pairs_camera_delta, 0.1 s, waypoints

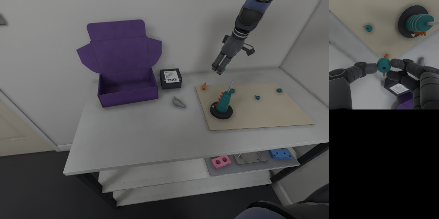R 279 -207 752, -8 48 87, -68 62 -40, 23, tips 0 -26 159, 15 22 160, -15 16 160. Base. Camera 594, 0 -69 -73

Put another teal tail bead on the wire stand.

position x=+10 y=+32 z=-95 rotation rx=-6.6 ry=-11.2 rz=-6.9 grip=-14 thumb thumb_x=+0 thumb_y=+5 thumb_z=-2 index index_x=+0 index_y=-5 index_z=-2 middle middle_x=+0 middle_y=-5 middle_z=-3 | base forward=+0 left=+1 turn_left=+0.1
